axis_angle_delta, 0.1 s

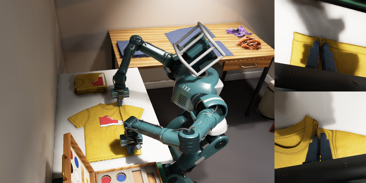R 441 -168 14, 2 2 -100, -100 4 -2, 4. L 456 211 15, -1 1 -100, 100 -5 -1, 8. Base. Camera 670 1024 1100, -22 -75 -63, -97 25 4

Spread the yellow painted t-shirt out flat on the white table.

right position: 0.0 -0.1 -0.3; rotation: -0.54 0.84 -0.10 0.2; gripper: 0.0
left position: 0.0 0.1 -0.2; gripper: 0.3
base: 0.0 0.0 0.0
